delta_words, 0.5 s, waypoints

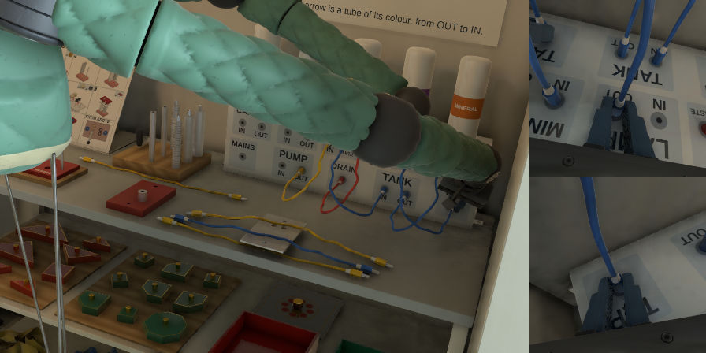R 522 632 1517, 4 76 64, -90 -25 35, 13. L 405 537 1558, 25 77 59, -92 0 39, 13. Base. Camera 1535, 3 37 93, 100 -9 0

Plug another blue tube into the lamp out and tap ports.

R left 1 up 1 away 2 tipaway 1 close 13 L right 4 down 1 away 12 tipaway 0 close 13 B500500500
